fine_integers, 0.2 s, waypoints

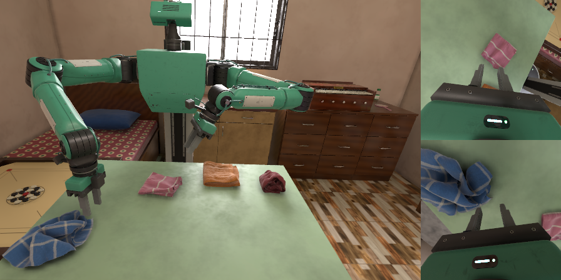R 709 -163 841, 1 0 -100, -99 15 -1, 42. L 532 116 967, 10 -49 -86, -94 -32 8, 33. Base. Camera 1265 176 1320, -92 2 -40, 0 100 4
70872,-16332,84140,-20450,23716,-66,4220,53228,11567,96658,22354,-15600,5297,3275,0,0,0

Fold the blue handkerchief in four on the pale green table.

70872,-16591,83839,-21426,22759,-141,4220,53226,11567,96663,22354,-15601,5298,3275,2,-6,-3
